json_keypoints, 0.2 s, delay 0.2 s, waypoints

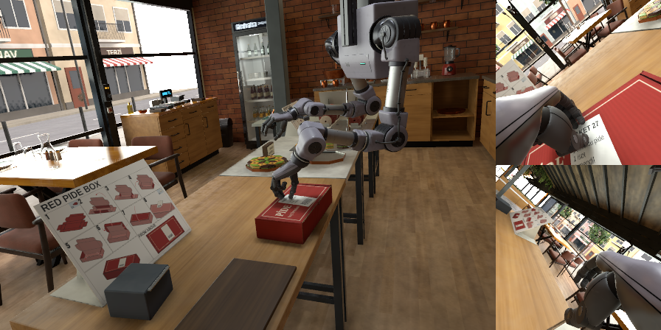R 376 -290 1002, 53 -6 -84, 84 14 52, 45, tips 15 17 124, 23 76 125, 5 77 125, -11 40 66, -27 37 59. L 465 199 886, 2 -1 -100, -80 60 -2, 16, tips 15 -32 124, 22 -62 125, 5 -63 125, -11 -40 66, -27 -37 60. Base. Camera 786 1331 1339, -17 -95 -27, -97 20 -11
{"right": {"points": [312.4, -283.3, 1103.4, 348.9, -294.9, 985.2, 403.7, -286.0, 1019.0], "thumb": [14.6, 16.6, 124.2], "index": [23.1, 76.3, 125.4], "middle": [5.0, 76.8, 125.5], "ring": [-11.3, 39.8, 66.4], "little": [-27.0, 37.3, 59.1]}, "left": {"points": [461.9, 200.3, 1005.6, 450.2, 209.5, 885.2, 478.9, 188.1, 886.1], "thumb": [15.2, -31.5, 124.5], "index": [21.8, -62.2, 125.5], "middle": [5.0, -62.5, 125.0], "ring": [-11.3, -40.0, 65.6], "little": [-27.0, -37.2, 59.8]}, "base": [0.0, 0.0, 0.000]}

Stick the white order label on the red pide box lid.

{"right": {"points": [312.9, -284.0, 1103.4, 349.1, -295.2, 984.9, 404.0, -286.0, 1018.8], "thumb": [14.6, 16.6, 124.3], "index": [23.2, 76.2, 125.4], "ring": [-11.5, 39.7, 65.6], "little": [-27.2, 37.2, 59.1]}, "left": {"points": [455.7, 205.1, 1011.5, 444.2, 214.2, 891.1, 473.0, 192.7, 892.1], "thumb": [14.8, -31.0, 124.2], "index": [21.9, -61.4, 125.6], "middle": [5.0, -62.9, 125.0], "ring": [-11.5, -40.2, 64.9], "little": [-27.2, -37.1, 59.9]}, "base": [-0.1, -0.1, 0.000]}
